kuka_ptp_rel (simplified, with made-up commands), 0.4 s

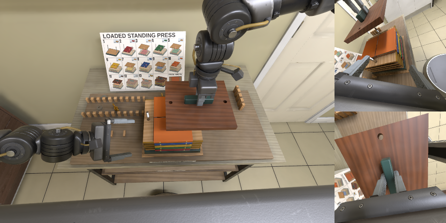R joints 108 19 -109 115 -71 10 97, 459 -133 272, -1 0 -100, -100 3 1, 22. L joints 56 60 -99 136 -8 -20 7, 362 116 193, 28 -80 -52, -76 14 -63, 110. Torso joints 860. Base. Camera 121 -4 722, 55 -3 -84, -6 -100 0

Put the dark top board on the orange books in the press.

R: PTP_REL {A1 -1.20, A2 -10.65, A3 0.64, A4 -8.46, A5 0.84, A6 1.48, A7 2.53}
R: GRIP(11.2)
L: PTP_REL {A1 25.40, A2 -7.13, A3 -0.43, A4 -1.45, A5 -30.76, A6 7.16, A7 44.18}
SET_torso({t1 -1.3})
